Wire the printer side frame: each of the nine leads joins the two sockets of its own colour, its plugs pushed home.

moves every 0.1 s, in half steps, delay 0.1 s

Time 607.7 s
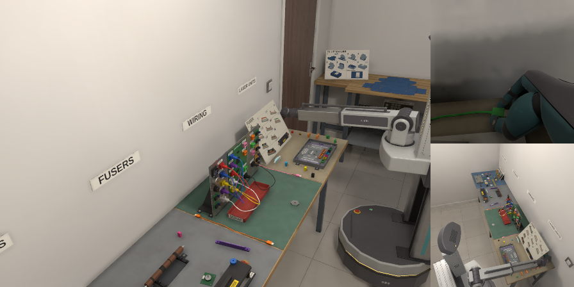C528 R568771799449574457439504579002t517532622i516561622m506536587r491531578l482532570e634732786

Rt500519493i502485496l502499496
Rt500517494i502485496m501498496r500499496
R500506502t500517494i502484496m501498496r500499496l502500496
R503500508m500498496r500499496l501499496
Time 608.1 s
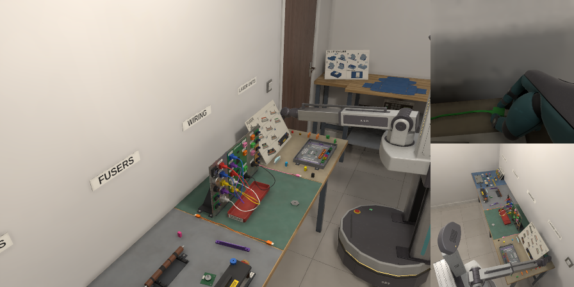C528 R568771799449574457439503579000t517534622i516561622m506534583r492531575l483531566e634732786

R509492515498500498500m500499496r500499496l501499496
R517488525m500499496r500499496l501499496
R524488534498500498500t500513496i501491498m500499496r500499496l501500497
R528492542t500509497i501496499m500499496r500499496
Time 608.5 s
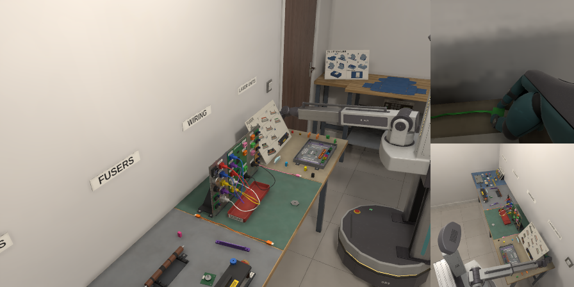C528 R571769803449574456439505579000t516534622i516559622m507532577r492529570l484530561e637730791

R531496547m500500497r500499496l500501499
R533494549t500510497m500500498r500500497l500501499
R535490549m500501498
R535474536502500502500
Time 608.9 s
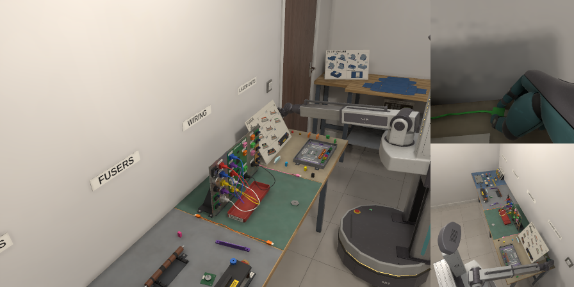C528 R578768813449574456439505579000t516534622i516561622m507532574r492528567l483531558e643729800

R535458526505500503500
R533448516505500503500t501508497i501494498r500501498l501500501
R529448513505500503500
R522458508
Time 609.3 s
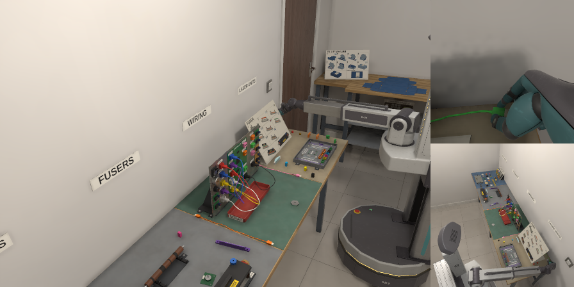C528 R585760818448574458439502579000t516534622i516562622m507533572r492529566l483531558e649723802

R513474504
R507486503
hold
hold
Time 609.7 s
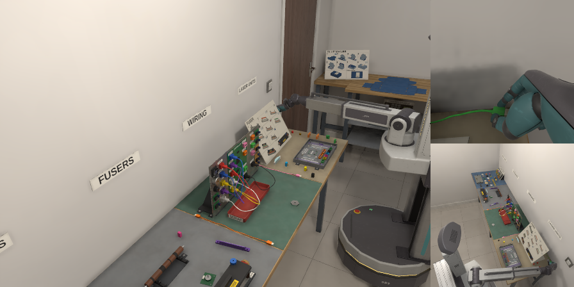C528 R588753819447574459439500579000t517535622i516562622m507533572r492529566l483531558e652718802

R498502500
hold
hold
hold
R500484500
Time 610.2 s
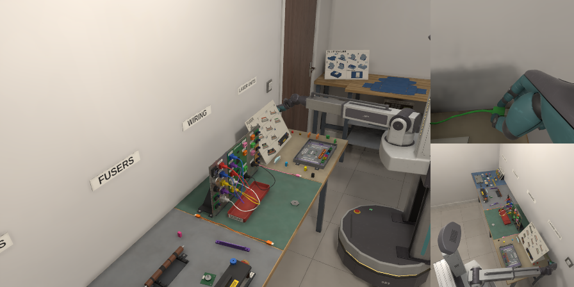C528 R588753819447574459439501579000t517535622i516562622m507533572r492529566l483531558e652718803

R502464502
R504442501
R507424503500498500500
R509416503
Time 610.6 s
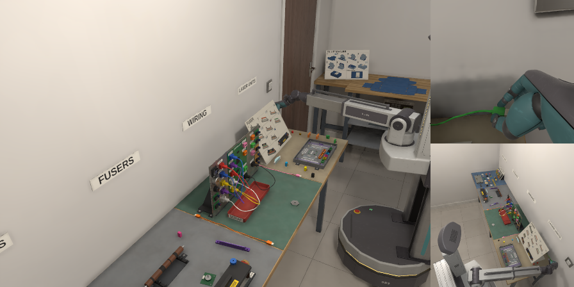C528 R589742819448574458438501579000t517535622i516562622m507533572r492529566l483531558e653708803

R507412503500496502500t501507498i500492499
R507410503t501508498
R505412503500498500500i501491498r499500498
R505416503500496500500
